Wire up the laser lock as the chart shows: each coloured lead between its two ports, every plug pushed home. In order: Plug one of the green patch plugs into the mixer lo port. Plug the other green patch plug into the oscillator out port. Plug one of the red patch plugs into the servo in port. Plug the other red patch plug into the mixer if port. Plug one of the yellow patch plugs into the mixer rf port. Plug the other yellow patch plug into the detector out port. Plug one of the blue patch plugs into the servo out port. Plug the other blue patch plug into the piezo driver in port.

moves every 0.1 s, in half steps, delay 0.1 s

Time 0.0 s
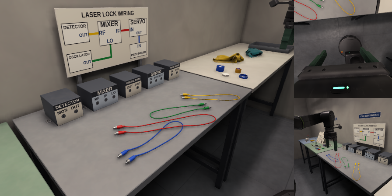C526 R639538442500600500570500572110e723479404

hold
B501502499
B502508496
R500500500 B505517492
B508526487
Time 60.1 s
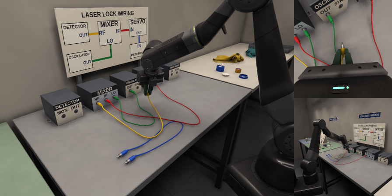C526 R496598455487594532592499539012e565494391

R395504423499480501500
R395504423499480501500
R398506423500482500500
R398504423501482501500
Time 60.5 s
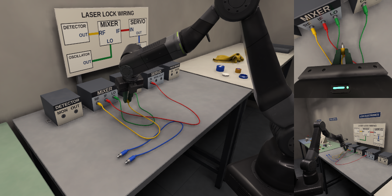C526 R473599439483594529586500551012e553500385

R397504425500480503500
R399506433499480501500
R403510446500482500500
R413512462500482500500
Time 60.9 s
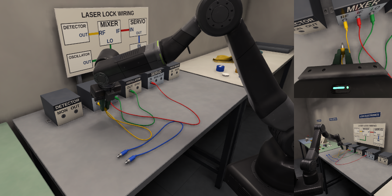C526 R448601423479594527577499564012e541510380

R424512476499484501500
R441512496500488503500
R456514509500492503500
R471512516
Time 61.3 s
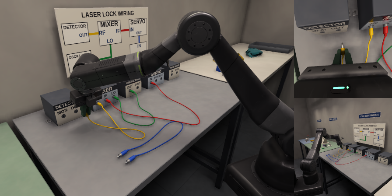C526 R435604421476594524571500571012e532519380

R483508517500498500500
R491504511
R497500506
R500498503
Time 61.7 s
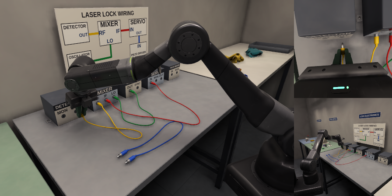C526 R431606424476594524570500572012e529523382

hold
hold
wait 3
R504496499
hold
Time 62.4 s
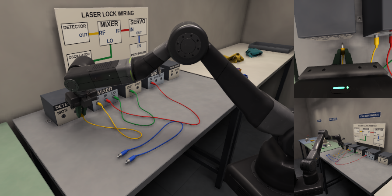C526 R431606424476594524570500572012e529523382

hold
hold
R499498504
R494500508501500501500
R490500510
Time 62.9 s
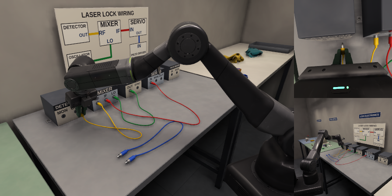C526 R430606425475594524570500572012e529524382

R488498511
R491498511
R494498508
R494498508
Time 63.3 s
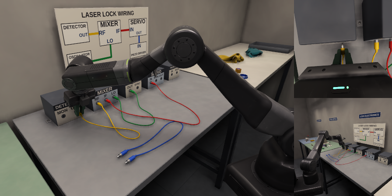C526 R428606427475594524570500572012e527526383

R493498510
R491498511
R490498513
R488498514
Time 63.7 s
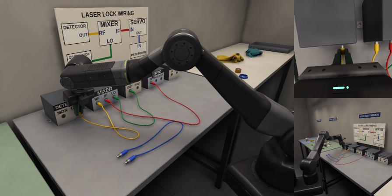C526 R427606428476594524570500572012e525529384

R488498514
R490498513
hold
R496498507503500506500
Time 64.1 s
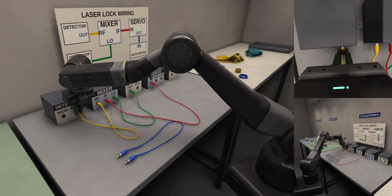C526 R427606428477595523570499572012e525530385

R501498501
R504498499
R506498497
hold
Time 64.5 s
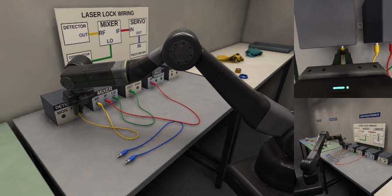C526 R427606428475594524570500572012e526528384

hold
R504498499500500500522
hold
hold
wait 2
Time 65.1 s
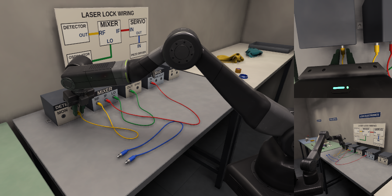C526 R427607428475594524570500572034e526527384

hold
R504494499
R509482494
R514466489500498500500
R527452474500490500500
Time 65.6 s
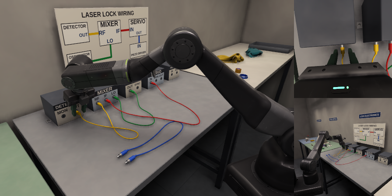C526 R428604428475594524570500572034e528525383

R543446458500478500500
R559454443500462500500
R569470433500450500500
R573486429500444500500
